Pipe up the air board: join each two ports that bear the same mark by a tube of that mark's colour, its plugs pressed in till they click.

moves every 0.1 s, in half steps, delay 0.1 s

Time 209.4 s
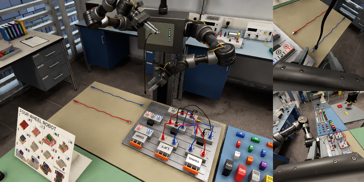C538 R522594496575550458451500413011e425592554 L513696506430571499498500600064e617625483

L500500500500502500500
hold
hold
hold
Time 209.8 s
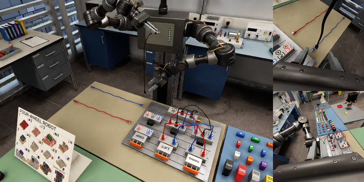C538 R522594496575550458451500413011e425592554 L513696506429571499499500600064e617625483

hold
hold
hold
hold
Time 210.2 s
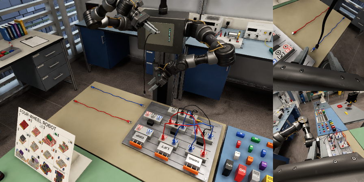C538 R522594496575550458451500413011e425592554 L513696506429571499499500600064e617625483

hold
hold
hold
hold
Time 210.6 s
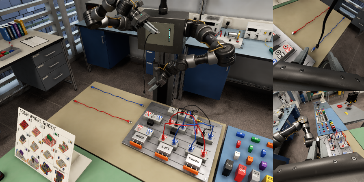C538 R522594496575550458451500413011e425592554 L513696506429571499499500600064e617625483

hold
hold
L498502500500500500492
L494506499500500500485
L486514498
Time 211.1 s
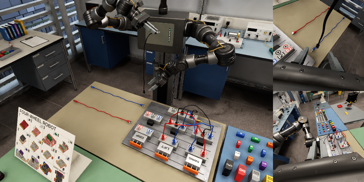C538 R522594496575550458451500413011e425592554 L513696506429571499499500600064e617625483

L479520497500500500485
L475524496
L475524496500500500493
L475526498e471518498
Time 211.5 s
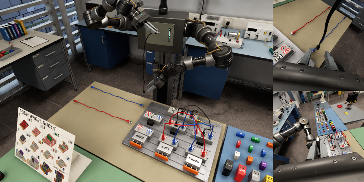C538 R522594496575550458451500413011e425592554 L509700506430571500499500600042e613628483

L476524500500500500493e471516498
L480520501e476514500
L484514500e484514500
L492510501e492506499
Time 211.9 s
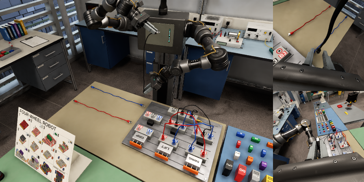C538 R522594496575550458451500413011e425592554 L505704506430571500499500600028e608632482

hold
hold
L500500500498498500496
hold
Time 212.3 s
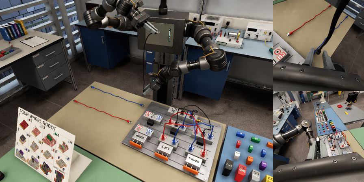C538 R522594496575550458451500413011e425592554 L504706506430571500499500600028e607632482

L500500500500500500500
hold
hold
R500500500
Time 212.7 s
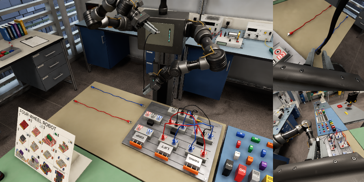C538 R522594496575550458451500413011e425592554 L503706506430571499499500600024e607633482

L500500500500500500476
hold
hold
hold
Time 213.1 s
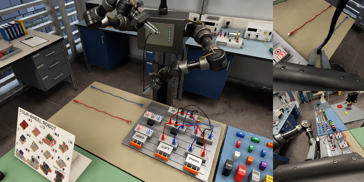C538 R522594496575550458451500413011e425592554 L504706505430571499499500600013e607633482

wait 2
R500500500498500500500 L500496500
R500500500496498501500 L500492500
R500504502493494505500 L500482500
R500510502487488510500 L504472499
R498524500478482515500 L509456495
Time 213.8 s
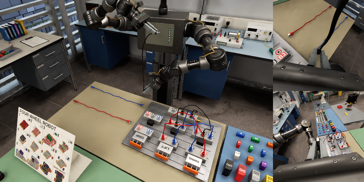C538 R522595496576550458453497412011e425592554 L503704505429571499499500600013e607631482

R496538499469476521500 L519440489
R489558494459468526500 L531430479
R482572489452460531500 L544424467
R479588483446454534500 L555424459e575434515
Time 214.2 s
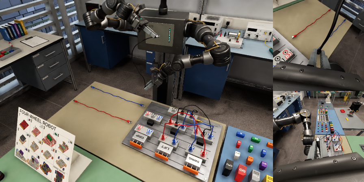C538 R521601495575552459468474409011e424595554 L507694503429571499499500600013e611623482

R478598477445452535500 L564426454500498500500
R480604473443450535500e484540500 L570432451500492500500
R481606468443448535500 L571438449500486500500
R483608468441448535500 L575446446500480500500
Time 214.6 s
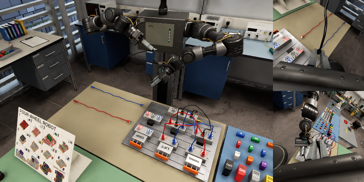C538 R517620491575556464507439421011e420603554 L519680495429571498497500600013e627612486

R485608466442446533500 L579452444500474500500
R487610466442446533500 L582466441500472500500
R491608465442444533500 L584482441500470500500e575492539
R495608464442444531500 L581514445498470500500
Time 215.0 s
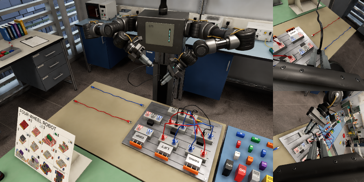C538 R514641484574560469545421458012e420610552 L534670484431571487481500598013e643607493

R496608462442444529500 L574542453498470500500
R496610462442442529500 L558576467498470502500
R498608460443442527500e534522473 L539592478499472504500
R500608460443442527500 L523604491499476504500
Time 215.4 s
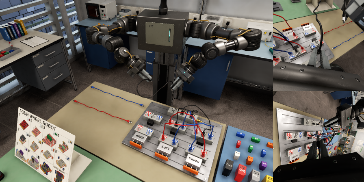C538 R513662477572563473568427510012e425617548 L548677474434570473462501593013e654613498

R502608459443442527500 L516604496498480502500e499564496
R506606461443440525500 L508600501498488502500e493560497
R509604462445440524500 L504590501e491556497
R511602464447442522500 L502576502500498500500e496552499
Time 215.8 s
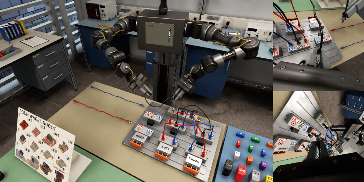C538 R513683469571567477564452560012e434621541 L551697473437569463450500586013e655625498

R511594468450446520500 L500558500e496540499
R511584476458452516500 L500540502e496530501
R508568483466462513500 L498524502e498514498
R506550489475472510500 L498508502
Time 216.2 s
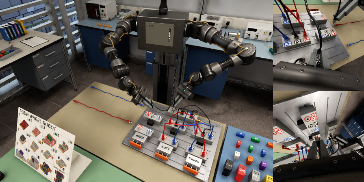C538 R515702463569569481540485590012e447629535 L552709473438569463449500586013e653634498

R503536493483480507500
R500518498488488504500 L500500500
R500508500
R500502500498498500500
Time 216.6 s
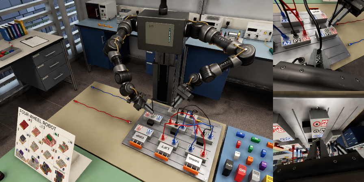C538 R516710461569571483526499597012e453633533 L552711473438569463449500586013e653634498

hold
hold
hold
hold
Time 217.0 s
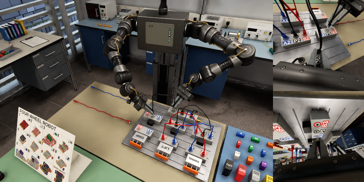C538 R516710461569571483525500597012e454634533 L552711473438569463449500586013e653634498

R500508502 L498508500
R500516502 L498516500
R500522502 L500522500
R500520500 L500518500
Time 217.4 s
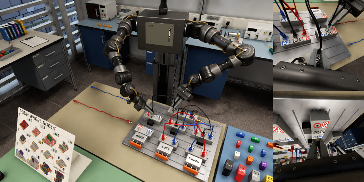C538 R516712461569571483525500597012e454635533 L551712473438569463449500586013e653635497

R500516500 L500516500
R500514500 L500514500
R500516500 L500514500
R500518500500500502500 L500518500
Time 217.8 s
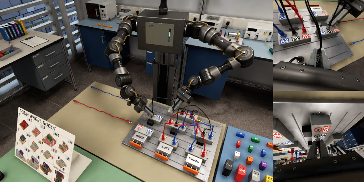C538 R516715461569571483525500597012e455637533 L551716473437569463449500586013e652638497

R500524500501500504500 L500524500502500498500
R498534500503500506500 L502532498503500495500
R498544498505500507500 L499538496505500493500
R498550498505500509500 L499544494507500493500
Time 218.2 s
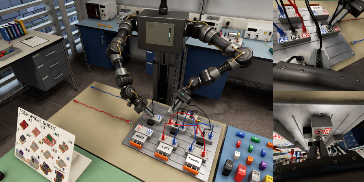C538 R516717461568571482525501597012e457639533 L552717473437568462449501586013e652639497

R498546498 L499540494
L501538494505502493500
hold
hold
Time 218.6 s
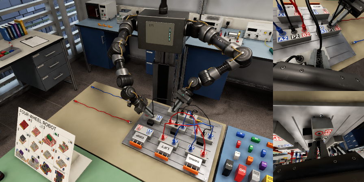C538 R516718461568571482525501597012e459641533 L552718473438568462448501586013e651640497

R498528500505500505500 L499526496505502495500
R498516500505500503500 L500516498504502497500
R500504500504500499500 L500504500502500498500
R500496502502500500500 L498496500500500500500
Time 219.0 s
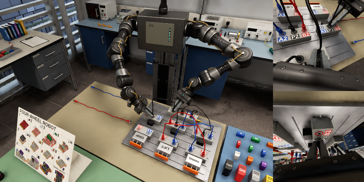C538 R516718461568571482525501597012e458640533 L552718473437568463449500586013e651640498

R500492502500500500500 L498492500
hold
hold
R500494502500500498512 L498492500498500500511
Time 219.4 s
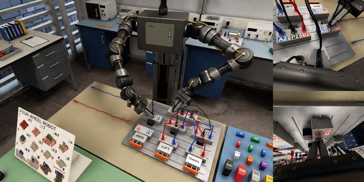C538 R516718461568571483525500597012e456639533 L552718473438569463449500586013e652640498

L498494500
R500496502
hold
L503504504
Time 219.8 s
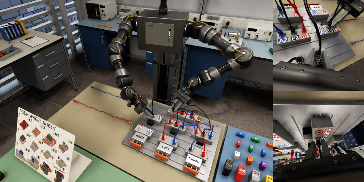C538 R516717461569571483525500597024e456639533 L551717472438569463449500586024e652639498

hold
hold
hold
hold
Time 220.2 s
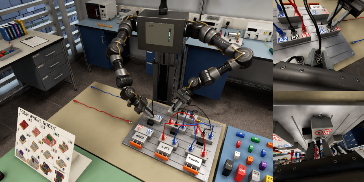C538 R516717461569571483525500597024e456639533 L551718473438569463449500586024e652640498

hold
hold
hold
R498500500
R496498503502504500500
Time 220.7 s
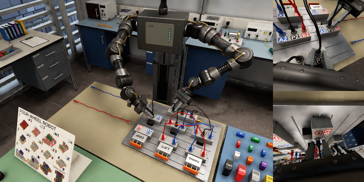C538 R516717461569571483525500597024e456639533 L552718473438569463449500586024e652640498

R494492503508508499500 L504496501
R490486503514514498500 L507490505500502500500
R484480504522524499500 L516476510500506500500
R481474505530534498500 L522464513500510500500e528466514
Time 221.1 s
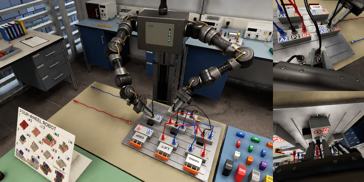C538 R515716462568571482531494595024e455638534 L552717473437569463450500586024e653639498

R477462506540546494500 L528444514502514498500
R475456506545552493500 L531428516502518498500
R470454504551560492500 L530410512501520496500
R470454504553564492500 L526398508501520496500
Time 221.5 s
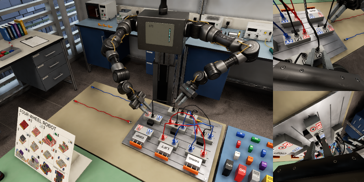C538 R510708463565573481557469576024e449633535 L558705476435569470458500591024e660631502

R466456505553566492500 L516390502502520498500
R460462506553568490500 L508386497502520498500
R455474507553568490500 L495386493500522498500e503440508
R449488510553570490500 L482388489500522498500
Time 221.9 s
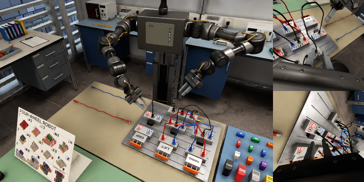C538 R504700464561576479579445528024e443629537 L561684476432571479471501596024e666620507

R449500510551570490500 L465392485502522498500
R449510510551570490500 L453398481502520500500
R451518507549570489500 L434410476500520500500
R453524507547572489500 L421424471500520500509
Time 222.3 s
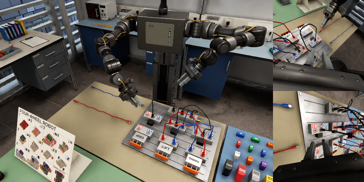C538 R494700466557580479574439470024e437631540 L554664473430571489485500599024e662609505

R454530505547572489500 L407442472500518500500e412452453
R456532501547574489500 L398458469500516500513e404462452
R457534496545574487500 L392476470500512500500e400472454
R461536494545574487500 L390488468500508502508e394482457
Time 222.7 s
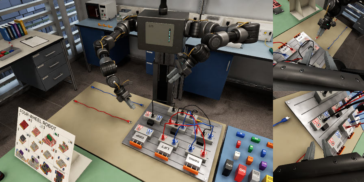C538 R485706466552582477542452423024e435636542 L536653468430571498497500600039e646600496

R466538489543574488500 L392498470
R475536483543574488500 L395502471500500500507
R483532484539572488500 L401510476
R490528487535566491500 L411514483498498500507
